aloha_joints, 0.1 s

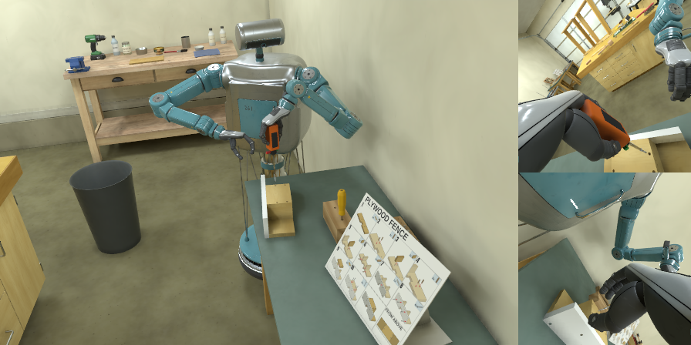R joints 78 42 -96 121 101 -18 -60, 356 32 183, 25 52 -82, -36 83 43, 40, tips 15 20 125, 21 74 125, 4 75 125. L joints 56 47 -25 127 71 -95 19, 435 194 304, 2 -3 -100, -78 63 -3, 36, tips 15 -20 124, 22 -71 125, 4 -72 125. Torso joints 332. Base. Camera 1959 852 1055, -79 -38 -47, -39 92 -8
[0.981, 0.817, -0.440, 2.221, 1.244, -1.654, 0.324, 0.38, 0.015, -0.020, 0.124, 0.022, -0.071, 0.125, 0.004, -0.072, 0.125, 1.362, 0.733, -1.673, 2.106, 1.763, -0.312, -1.045, 0.41, 0.015, 0.020, 0.125, 0.021, 0.074, 0.125, 0.004, 0.075, 0.125, 0.332, 0.000, 0.000, 0.000]

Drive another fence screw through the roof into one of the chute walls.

[0.970, 0.820, -0.440, 2.224, 1.237, -1.646, 0.324, 0.22, 0.017, -0.044, 0.118, 0.020, -0.057, 0.122, 0.004, -0.064, 0.123, 1.362, 0.733, -1.674, 2.107, 1.762, -0.311, -1.044, 0.42, 0.015, 0.020, 0.124, 0.021, 0.075, 0.125, 0.004, 0.074, 0.125, 0.333, 0.000, 0.000, 0.000]
